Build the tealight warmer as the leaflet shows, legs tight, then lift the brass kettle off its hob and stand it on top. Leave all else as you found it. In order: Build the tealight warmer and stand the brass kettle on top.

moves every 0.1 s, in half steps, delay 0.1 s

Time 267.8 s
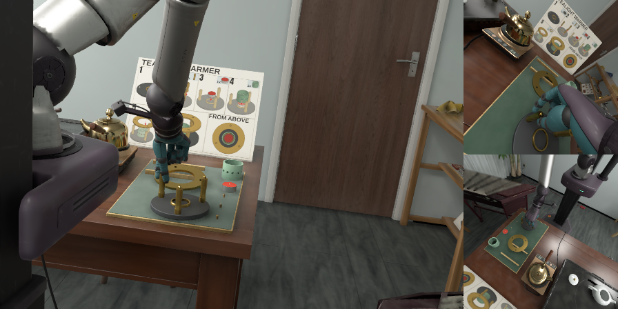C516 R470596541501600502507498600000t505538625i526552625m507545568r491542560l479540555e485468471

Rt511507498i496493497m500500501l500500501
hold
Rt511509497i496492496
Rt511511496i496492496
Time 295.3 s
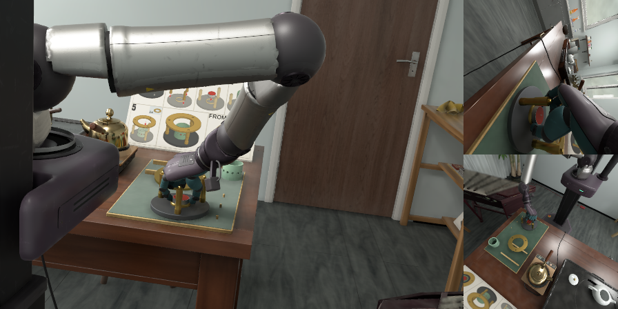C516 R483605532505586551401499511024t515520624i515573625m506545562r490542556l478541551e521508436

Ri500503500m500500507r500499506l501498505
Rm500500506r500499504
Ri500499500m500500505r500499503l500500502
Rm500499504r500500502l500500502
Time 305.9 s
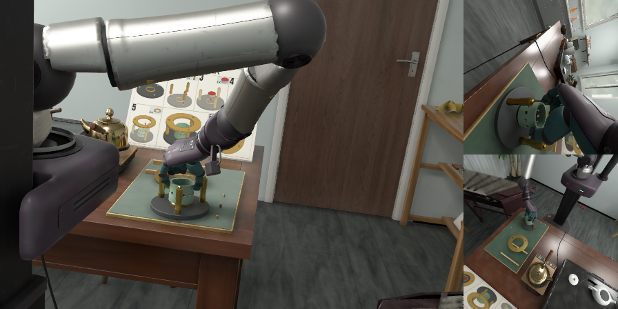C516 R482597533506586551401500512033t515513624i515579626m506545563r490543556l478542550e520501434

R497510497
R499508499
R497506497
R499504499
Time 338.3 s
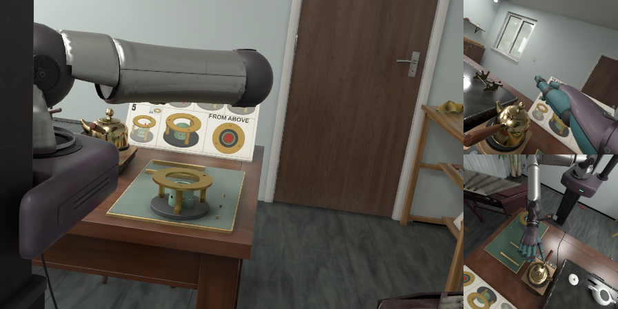C516 R436568595462577551480440577000t564596580i524580605m505584611r487579606l468568591e507525474

R415514485503430489500
R430516475498432487500e446480559
R444520469494436483500e447480552
R458524463490440482500
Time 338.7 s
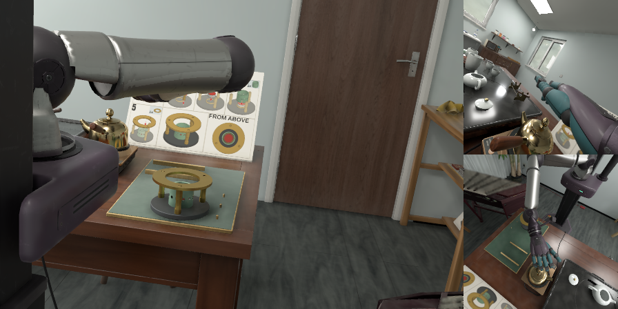C516 R421570594449579535449440562000t564596580i524580605m505584611r487579606l468568591e499521484

R471522461488446480500
R481520459485452480500
R489516462486458483500e457486533
R495512465486464483500e462490528
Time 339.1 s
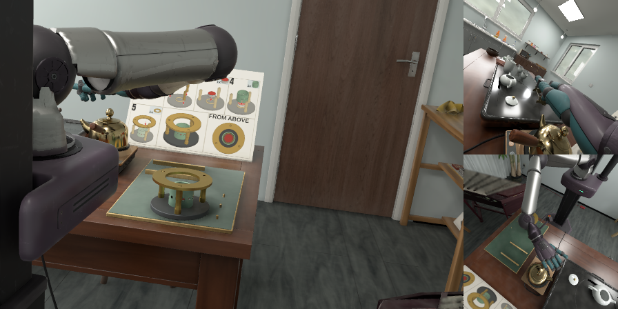C516 R415574587449585514427449545000t564596580i524580605m505584611r487579606l468568591e491517491

R501508470487470485500e467492523
R502506474490476487500e471494522
R505504480493482490500e479494513
R503500486494488494500e485498510
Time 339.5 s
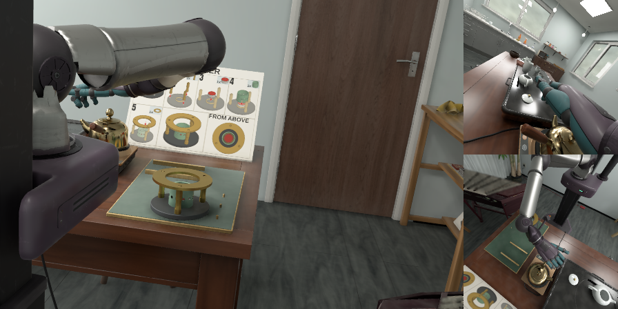C516 R415576582456590499416458534000t564596580i524580605m505584611r487579606l468568591e486516495

Re492502506
hold
hold
hold
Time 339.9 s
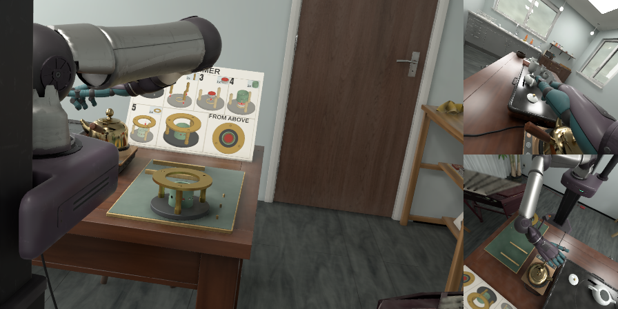C516 R415576580458591495413461531000t564596580i524580605m505584611r487579606l468568591e484515496

R499514496
R498530493
R497550489501502499500
R497562486
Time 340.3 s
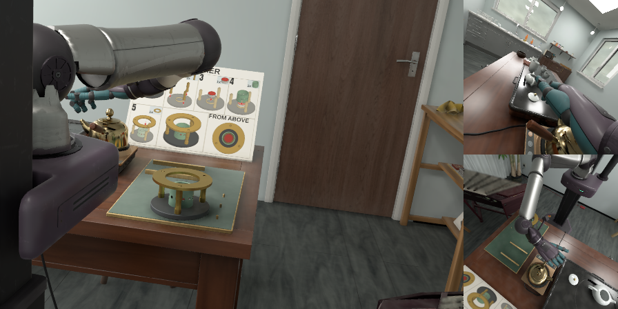C516 R415579580458591495413461531000t564596580i524580605m505584611r487579606l468568591e484516496

R498568484
R500568486500502500500
R501562487
R504554487
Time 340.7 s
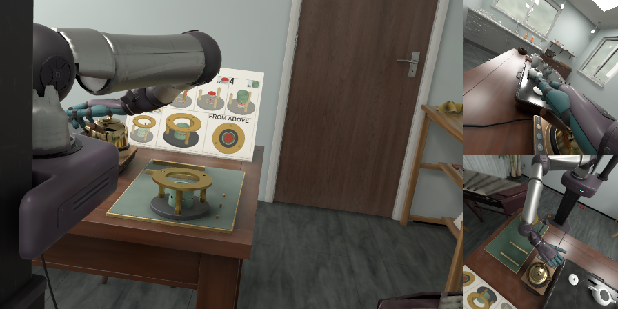C516 R415590578458591496413462532000t564596580i524580605m505584611r487579606l468568591e485522496

R505542489
R504532490
R504518493
hold
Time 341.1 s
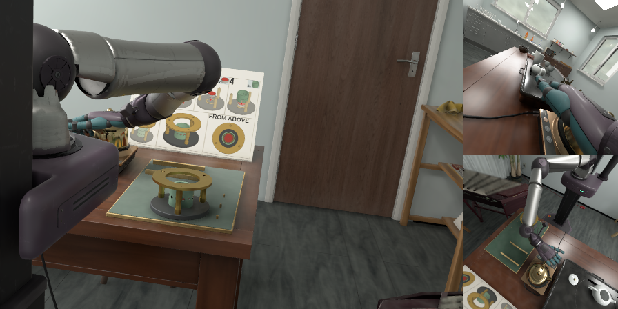C516 R415596576458591496413462532000t565596580i524580605m505584611r487579606l468568591e485526496

hold
hold
hold
R497490503
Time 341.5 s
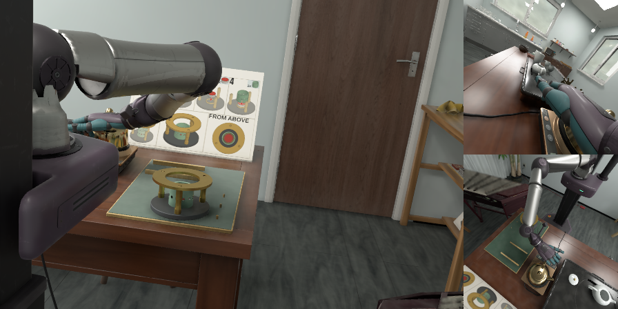C516 R416597576458591496413462532000t565596580i524580605m505584611r487579606l468568591e486526495

R494476506497500500500
R493456510t499500499
R495442511
R497434511
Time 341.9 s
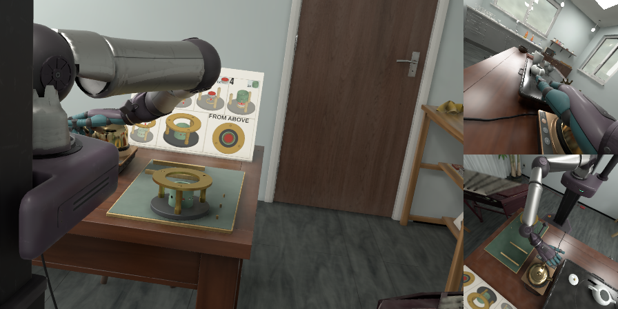C516 R415593577458591495413462533000t564596580i524580605m505584611r487579606l468568591e485525496

R500436508t501500500
R502442507
R503448506
R503458506
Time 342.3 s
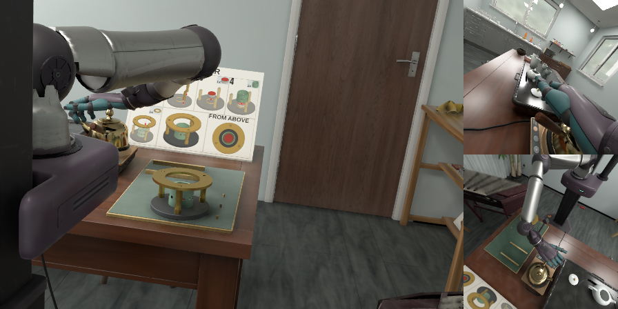C516 R415584579459591495413462533000t565596579i524580605m505584611r487579606l468568591e485519496

R501468504
R500480500
R500488500
hold
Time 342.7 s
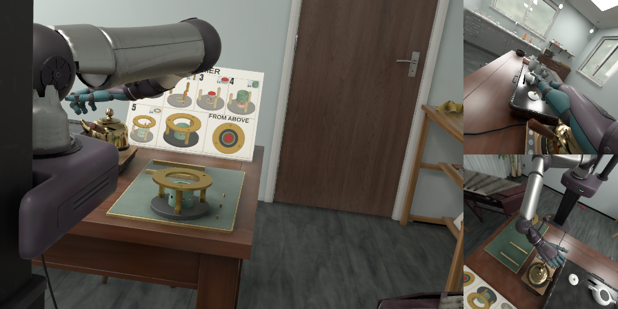C516 R415579580458591495413462533000t565596579i524580605m505584611r487579606l468568591e484516496

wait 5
R503500497
hold
hold
R500512494
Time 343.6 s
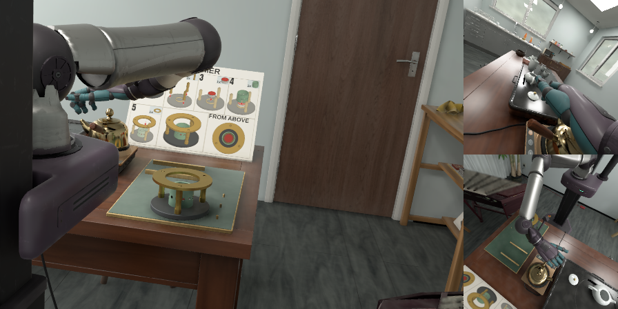C516 R415579580458591495413462533000t565596579i524580605m505584611r487579606l468568591e484516496

R500526492
R498544487
R498554487501500501500
R498560484
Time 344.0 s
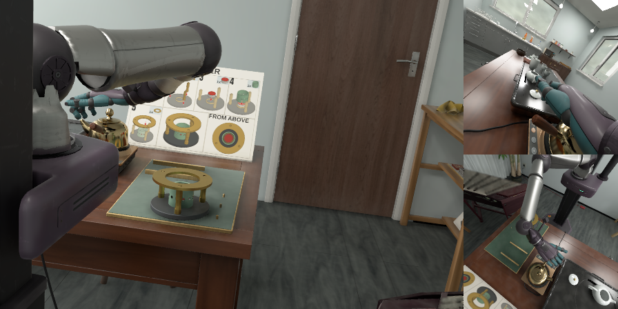C516 R415583579458591495413462533000t565596579i524580605m505584611r487579606l468568591e485518496

R500560486
R503554486
R504546487
R504536490
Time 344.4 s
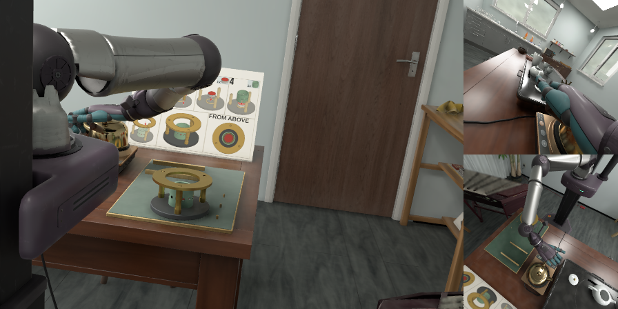C516 R415593577458591495414461532000t565596579i524580605m505584611r487579606l468568591e485523496

R505528491
R503516494
hold
hold
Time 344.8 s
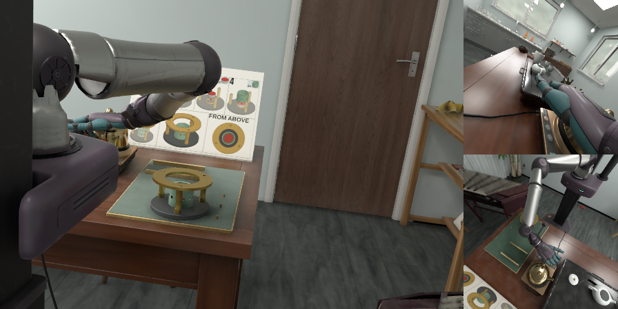C516 R416597576458591495414461532000t565596579i524580605m505584611r487579606l468568591e486526495

hold
Rt500500501
hold
Ri499487493m500486492r501486492l502489493
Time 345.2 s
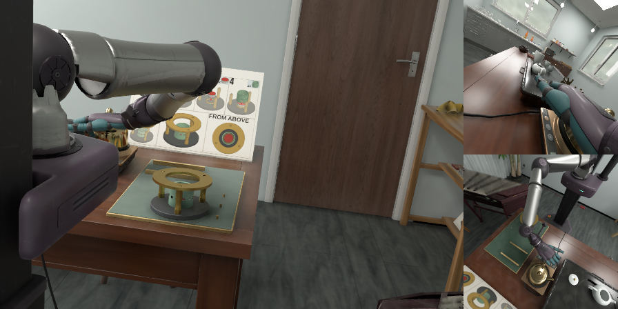C516 R416597576458591496414461532000t565595580i524580605m505584611r487579606l468568591e486526495

hold
Ri499488492m500487491r501487492l501490493
R499504499i500490491m500489490r500490490l501492492
Ri500491490m500490490r500491490l501493491
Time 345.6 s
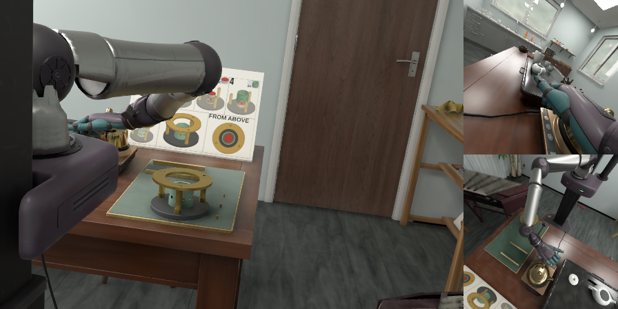C516 R416597576458591496414461532000t566595580i522566596m505568602r488563597l470556583e486526495

Rt498501499i500492490m500491489r500492489l500494491
Ri500494490m500493489r500494489l499502502
Ri500494490m500493489r500494489
Ri500494489m500493488r500494489
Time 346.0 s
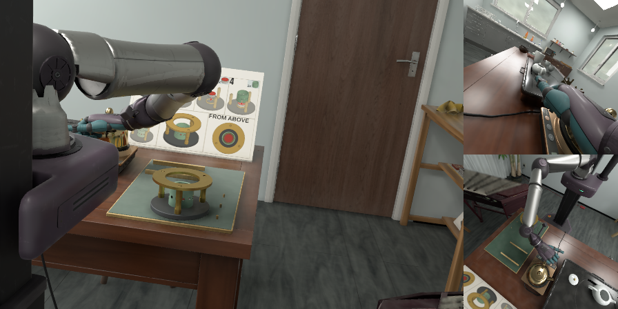C516 R416597576458591495414462532000t564596580i522556583m505557587r488553581l471552578e485527496

R501500499i500494489m500493488r500494488
Ri500496491m500495490r500496490l500499499
Ri500501500m500501500r500501500
Ri500501500m500501500r500501500
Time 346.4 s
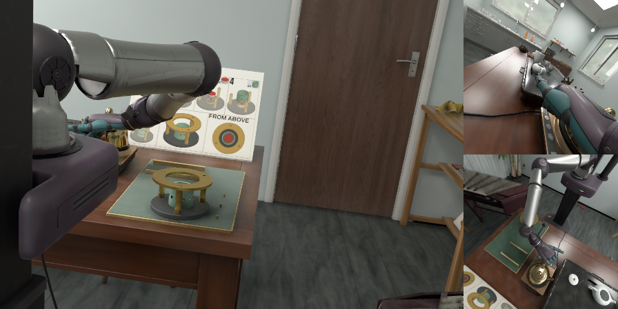C516 R416597576458591496414462532000t564596579i523549570m505549573r488546569l470554579e485527495

Ri500500499m500500499l500499498
Ri500500499m500500499l500499498
Ri500500499m500500498l500498498
Ri500500499r500500499l500499498
Ri500500497m500500497r500500498
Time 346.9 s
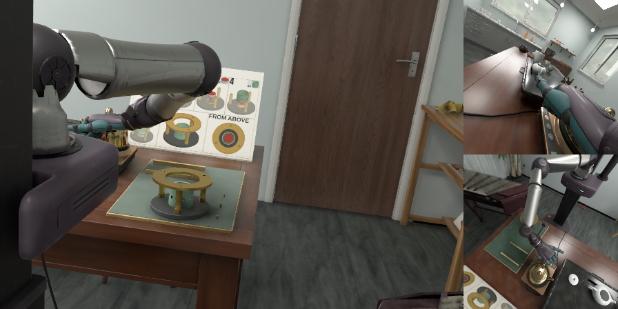C516 R416597576458591495414462533000t564596579i523550570m505550573r488546570l470552577e485527495

Rl500499499
Ri500500498m500500497r500500498l500499499
Ri500500498r500500498
Ri500500498m500500497r500500498l500499499
Ri500500498r500500498
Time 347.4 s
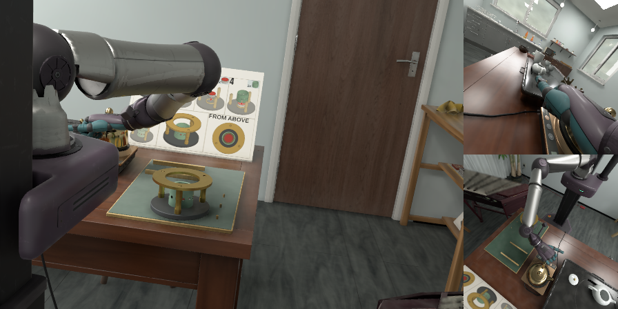C516 R416597576458591495414462533000t564596579i523550567m505550570r488546568l471551576e485527496

R499492499503500503500i500500498r500500498l500499499
R497484500503500506500m500500497r500500498
R494472500503500511500i500500498r500500498
R492458500505500515500r500500498l500499499
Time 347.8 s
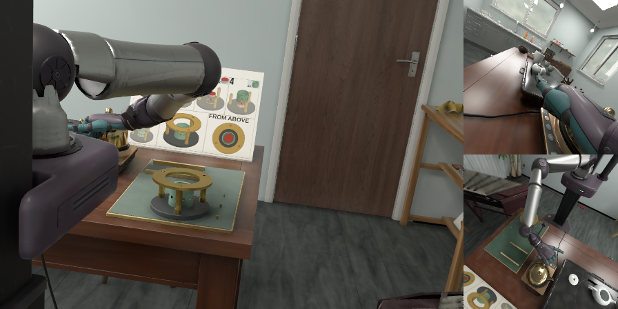C516 R416597576457590495414461533000t564596579i522549566m505549569r488545567l471550576e486527495

R489444500507500521500i500500498m500500497r500500498
R487434499510500524500r500500498
R493424493509500522500i500500498r500500498l500499498
R502424483507502518500r500500498
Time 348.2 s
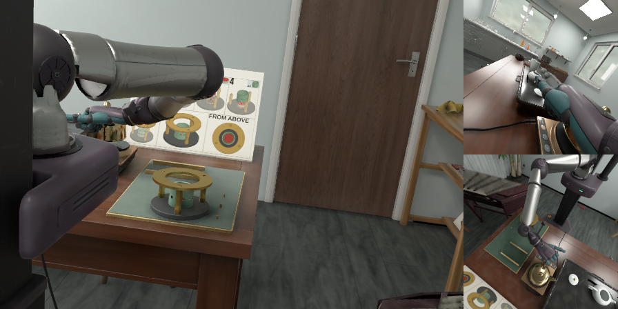C516 R414590577448585496419452532000t564596579i522549565m505548568r488544566l471549576e487528494

R523440459506508511500m500500497r500500498
R543462433506512506500i500500498r500500498l500499498e583486425
R559482413504516501500r500500498e596484403
R567490404506516500500m500501497r500500498
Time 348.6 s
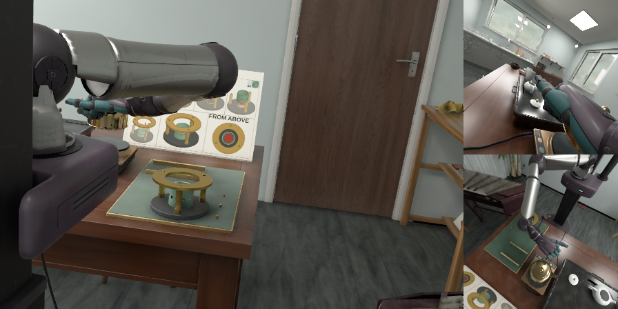C516 R415581572441581499424445534000t564596579i522548564m505547568r488543564l471548575e495525488

R567492401506516500500i500501497r500500498
R566494400504516499500r500500498l500499498
R566496400504516499500m500501497r500501498
R566494400504518499500i501500497r500501498
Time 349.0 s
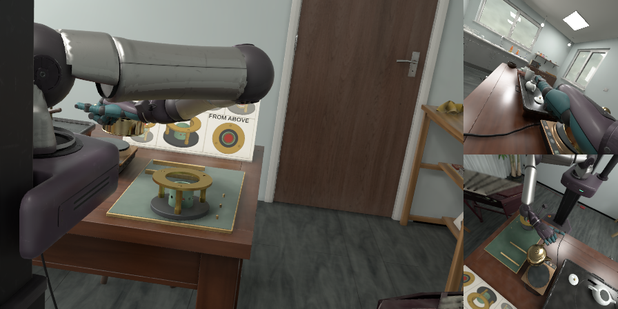C516 R426580557441580505428444541000t565596579i522547564m505547568r488541563l471546574e509523471

R566496400504518499500r500501498
R565494401504516499500m500501497
R563494403504516499500r500500498
R562494407504516499500l500500498
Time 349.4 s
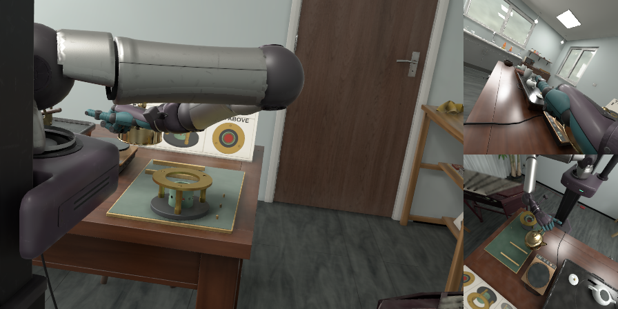C516 R437580542442580511432444548000t565596579i523546563m505546567r488541562l471546574e518520451

R559496410503514497500r500500498
R556496415503514497500m500501496r500500498
R551496421503512497500l500500498
R548494427503512497500r500500498
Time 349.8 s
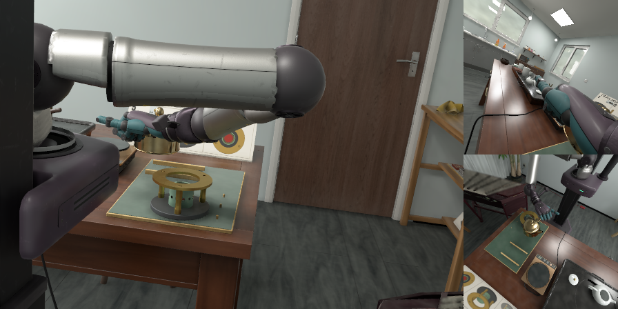C516 R446579528443580516436444553000t565596579i523546563m505546567r488540560l472545573e522518432

R543494433503510497500l500500499
R538496440503510497500r500500498
R533496446503508497500l500500498
R530496451503508497500r500501498
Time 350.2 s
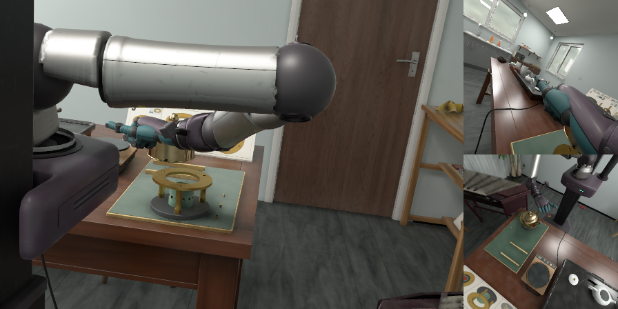C516 R454579517444580519440444558000t565595579i523546563m505546567r488540558l472545573e522516417

R526500458l500500498
R521506467504504499500r500501498l500500498
R512512479
R505514489503502497500i500501497r500501498l500500498
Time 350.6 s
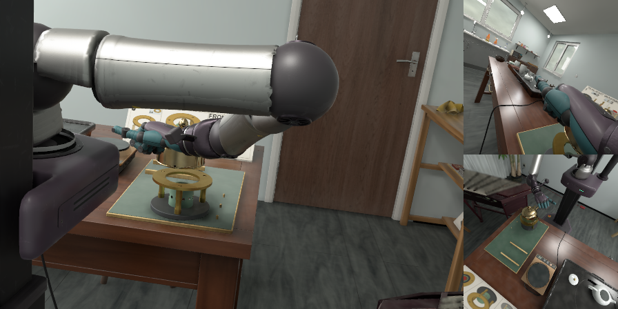C516 R458580510444580521442444560000t565595579i523546563m505546567r488540557l472544572e521516408

R501510496504500496500
R500504497506500494500r500501498l500500499
R499500499
R499498499506500494500l500500499
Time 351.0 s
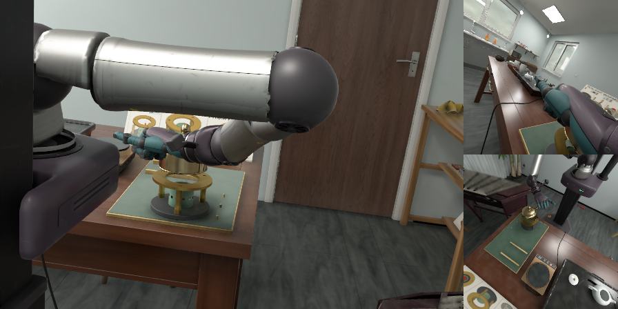C516 R459582509444580522443444560000t565595579i523546563m505545566r488540556l472543572e521517407

Rr500501498
hold
Rl500500498
R499496499504500496500
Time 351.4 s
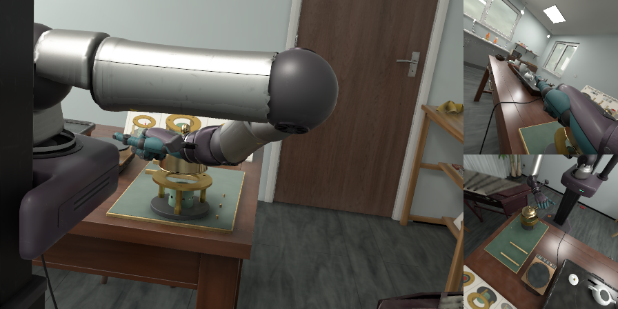C516 R459582509445580523442444560000t565595579i523546563m505545566r488540555l472543572e521517407

R501500496506500500500r500501498
R503508491507500504500l500500498
R504514490507500507500
R503518491507500504500
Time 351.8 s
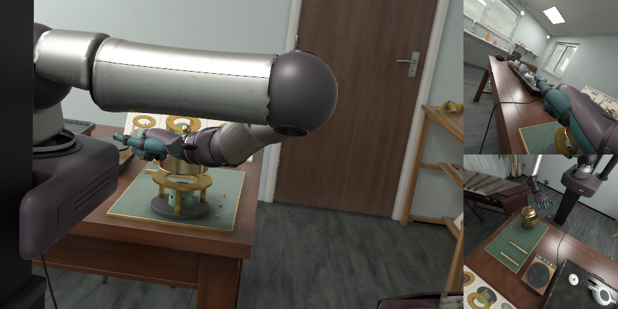C516 R459583509444580523443443559000t565595579i523546563m505545566r488540554l472543571e521519406

R500516494l500500499
R499514499r500501498
R499510499
R499508499l500500498
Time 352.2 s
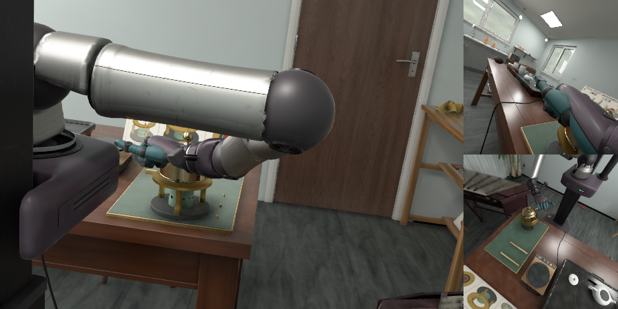C516 R460586508442577525445440558000t565595579i523546563m505545566r488540554l472542571e521524405

R499506499
R499504499
R500504500l500500499
Ri500501497r500501498
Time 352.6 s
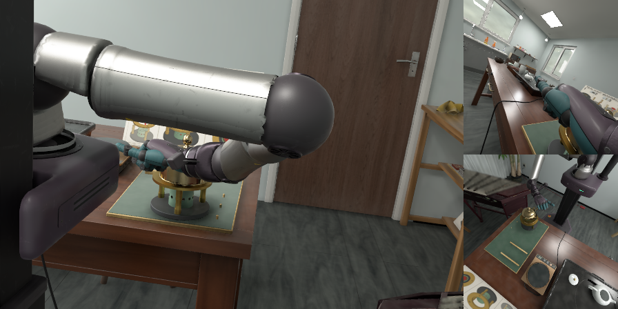C516 R459587508442577525445440558000t565595579i523546563m505545566r488540553l472542570e521525405

Rm500502496
hold
hold
R499498499m500502496
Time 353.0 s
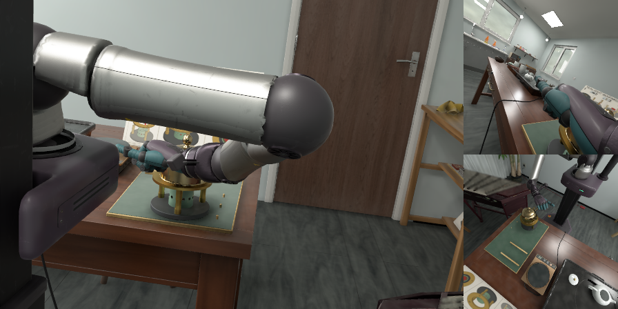C516 R460588508442578525444440558000t566595579i523546562m505545566r488540552l472542570e521525405

Rl500500499
R499496499503500497500
hold
hold
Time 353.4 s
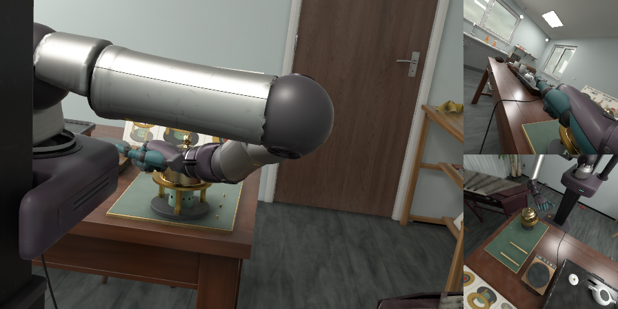C516 R460588508442578525444440558000t566595579i523546562m505545566r488540552l472541570e521525405

Rl500500499
R499500499500500500500i500500499m500501499r500500501l499500500
Ri499502515m500504516r500500519l499506508
Ri500520536m500523538r500516543l498516516
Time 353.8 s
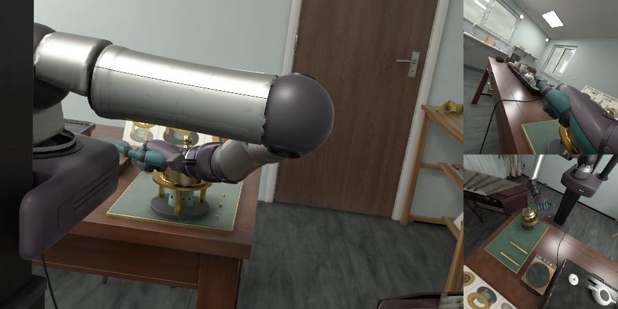C516 R459588508442578525444440558000t566595579i523546562m505544566r488539552l472541570e521525405

Ri501535539m500539542r499536548l497523516
Rl497518512
Ri501517507m500519507r499521511
Rt499501501i500506501m500506501r499511503l499506503
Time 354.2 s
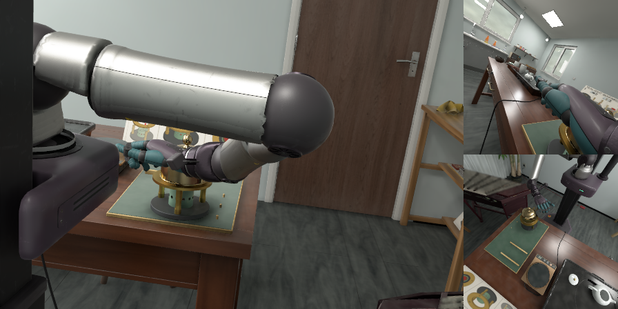C516 R460588508442578525444440558000t565595579i523575604m505578610r488568603l469563588e521525405

hold
Rt498501500
Rt495502500r500501500
hold
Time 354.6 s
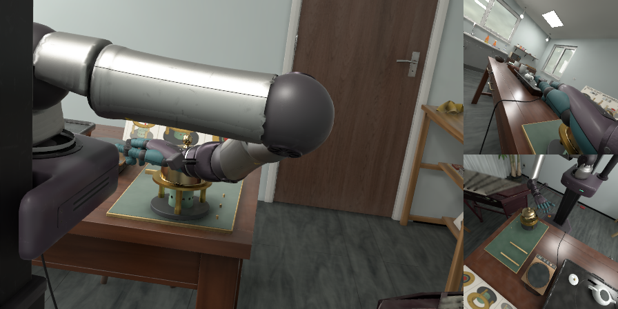C516 R460587508443578525444440558000t566595580i523581605m505584611r487578606l468568591e521524405

Rt499500500
hold
hold
R500492503499500504500
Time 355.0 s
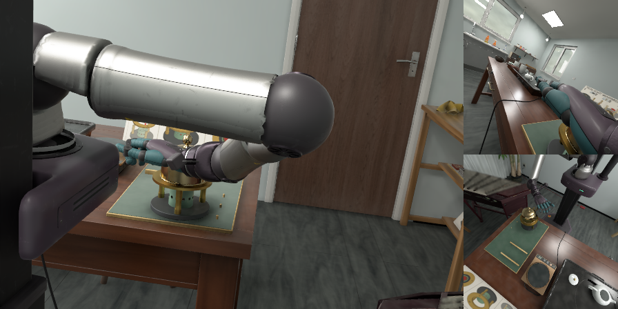C516 R460588508443578525444440558000t563596580i523581605m505584611r487578606l468568591e521524405

R504478504497500506500
R511456505
R517438505499500504500t501500499
R521420501
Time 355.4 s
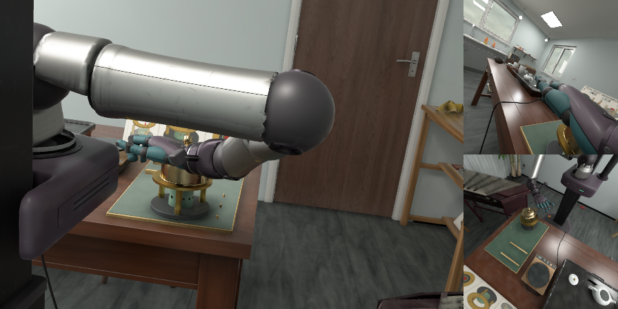C516 R460585509441577525445440558000t564596580i523581605m505584611r487578606l468568591e521523405

R523408497t501500500
R517402483
R508402472
R496406460
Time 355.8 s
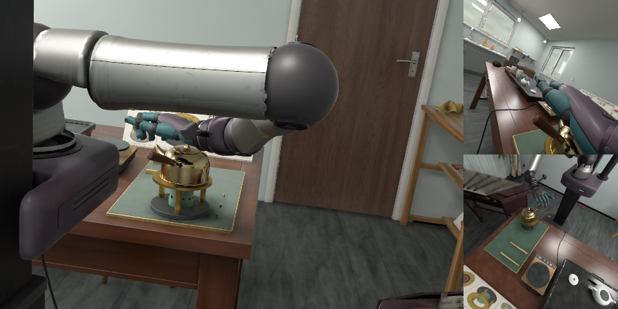C516 R464571509441577524446439558000t565596580i523581605m505584611r487578606l468568591e520514403

R492412456
R488422458
R488432461
R489444468
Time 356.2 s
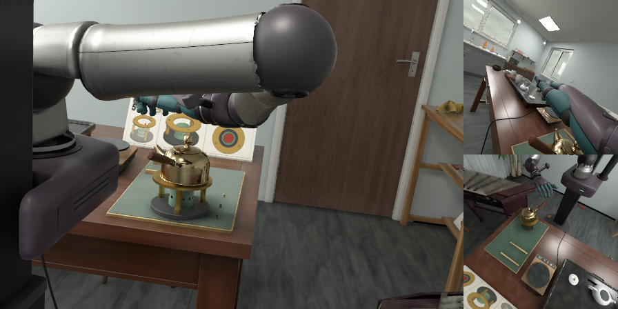C516 R464557502441577525446439558000t565596580i523581605m505584611r487578606l468568591e516504394

R491454475
R494470483
R496484490
hold
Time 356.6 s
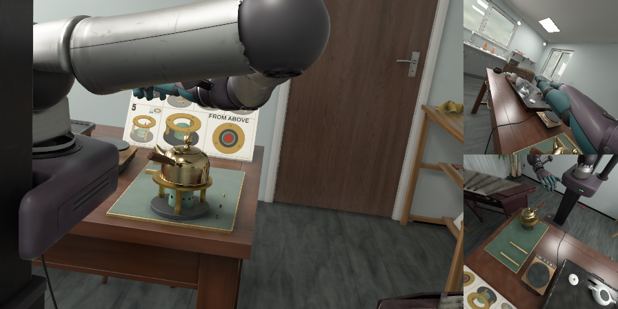C516 R462549498441577524446439558000t565596580i523581605m505584611r487578606l468568591e512499389

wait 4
R496500501
hold
hold
hold
